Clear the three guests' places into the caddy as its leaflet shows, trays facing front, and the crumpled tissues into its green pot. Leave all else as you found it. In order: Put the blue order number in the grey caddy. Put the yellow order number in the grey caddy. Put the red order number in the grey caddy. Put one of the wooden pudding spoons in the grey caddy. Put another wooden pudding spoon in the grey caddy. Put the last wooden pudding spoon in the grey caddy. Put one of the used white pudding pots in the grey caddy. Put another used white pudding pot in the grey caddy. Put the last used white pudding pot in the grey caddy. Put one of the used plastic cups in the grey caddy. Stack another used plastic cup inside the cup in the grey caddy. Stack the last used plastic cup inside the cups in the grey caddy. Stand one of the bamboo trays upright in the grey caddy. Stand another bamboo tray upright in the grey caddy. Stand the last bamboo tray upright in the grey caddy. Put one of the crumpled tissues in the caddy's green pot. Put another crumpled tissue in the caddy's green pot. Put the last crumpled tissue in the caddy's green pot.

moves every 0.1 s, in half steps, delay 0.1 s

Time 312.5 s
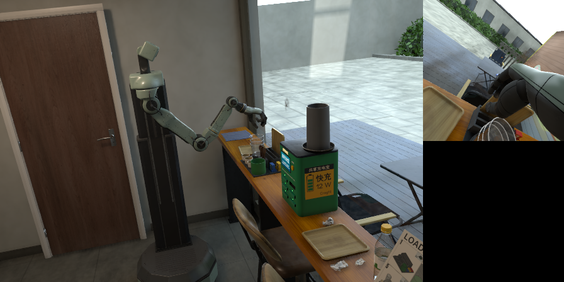C519 R565668825525597505596474512021t519536649i530576650m508577650r487549579e462679796

B449500500
B455500500
B463500500
B473500500
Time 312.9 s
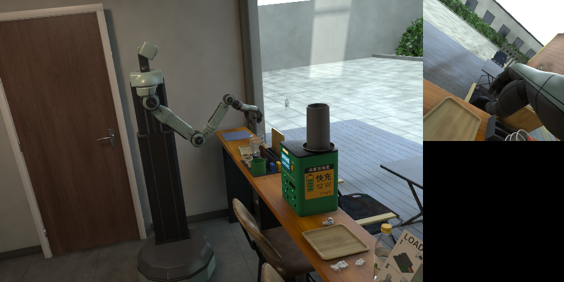C519 R561668845525597505596474512021t519536649i530576650m508577650r487549579e458679816

B484500500
hold
hold
hold
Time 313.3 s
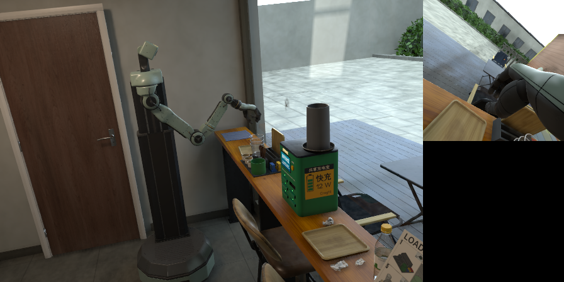C519 R561668848525597505596474512021t519536649i530576650m508577650r487549579e457679820

hold
hold
hold
hold
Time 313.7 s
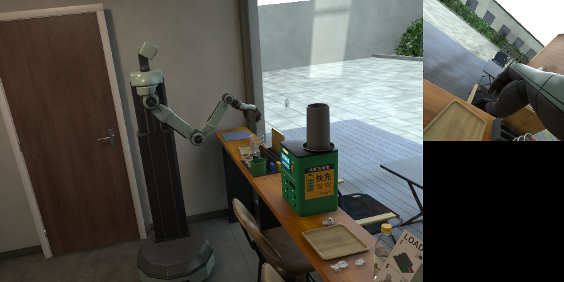C519 R561668849525597505596474512021t519536649i530576650m508577650r487549579e457679820

hold
hold
hold
R486516501500502502500
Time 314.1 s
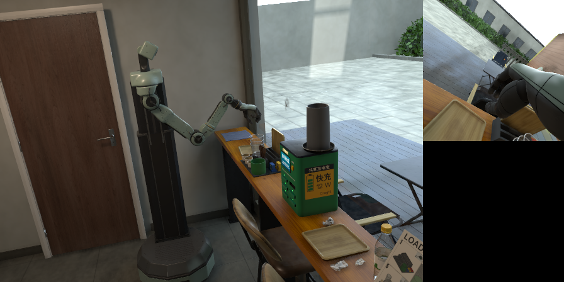C519 R561668848525597505596474512021t519536649i530576650m508577650r487549579e457679820

R472534499
R462550500498504502500
R454560499498506504500
R443572502499506506500
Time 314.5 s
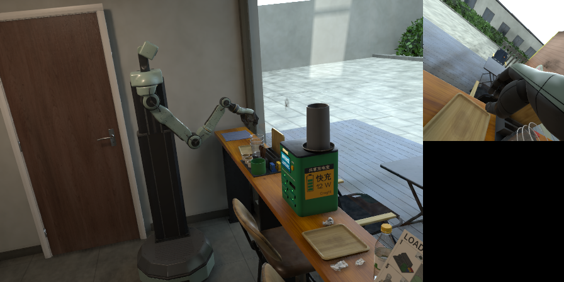C519 R553679848523597504597476509021t519536649i530576650m508577650r487549579e448686819

R436580501499506506500
R434584499497506506500
R436582499497506506500
R448578501497504506500
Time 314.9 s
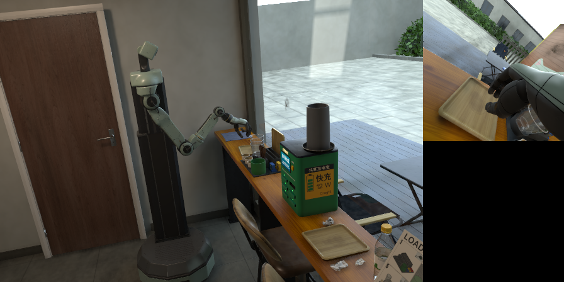C519 R537699848519598501598481505021t519536649i530576650m508577650r487549579e431696816

R464570502498504504500
R480560500
R492548499500500502500
R498526500
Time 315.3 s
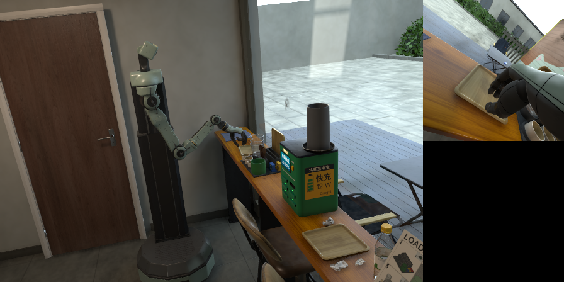C519 R533711848518598500598483503021t519536649i530576650m508577650r487549579e422700814

R500508500
hold
hold
R497510494
R495522489
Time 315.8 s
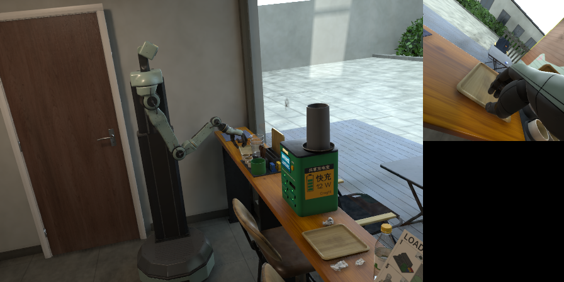C519 R533713848518598500598482504021t519536649i530576650m508577650r487549579e421700813

R495526491
R497524494500502500500
R498522496
R498518500
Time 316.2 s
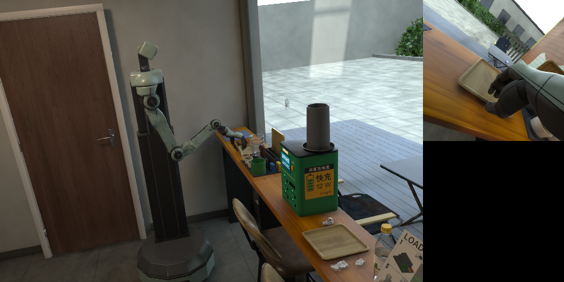C519 R532718846517598500598483503021t519536649i530576650m508577650r487549579e419701812

R492510499
R482502496500498500500
R472500495
R466500494500496500500
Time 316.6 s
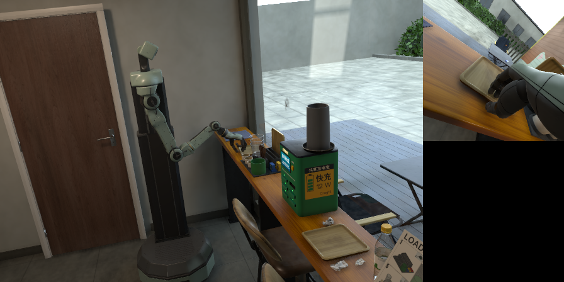C519 R528719846518598500598482504021t519536649i530576650m508577650r487549579e415702811

R460500494
R457500491500496500500
R451500491500496500500
R447500490500496502500
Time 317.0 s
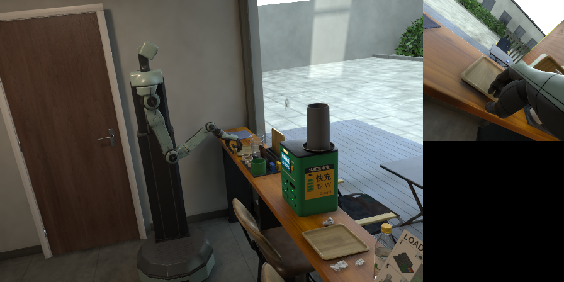C519 R520719844518598501598482506021t519536649i530577650m508577650r487549579e406704807

R447500490500496502500i501499501
R452500493500496500500
R458500494500496500500
R464502494500496502500
